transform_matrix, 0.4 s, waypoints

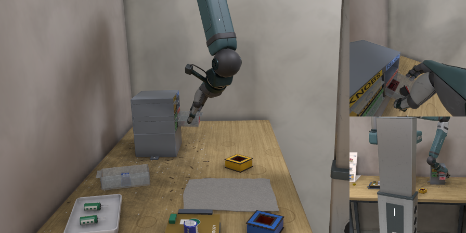R 383 -230 100, 47 14 -87, 29 -96 0, 65, tips 15 6 125, 21 87 126, 4 87 125. Base. Camera -73 813 386, 43 -87 -24, -90 -43 -6
matrix: 0.835 0.287 0.469 0.383 0.251 -0.958 0.139 -0.230 0.489 0.002 -0.872 0.100; gripper: 0.065; thumb: 0.015 0.006 0.125; index: 0.021 0.087 0.126; middle: 0.004 0.087 0.125
base: 0.000 0.000 0.000

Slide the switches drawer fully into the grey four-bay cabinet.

matrix: 0.854 0.202 0.480 0.350 0.176 -0.979 0.099 -0.247 0.490 0.000 -0.872 0.096
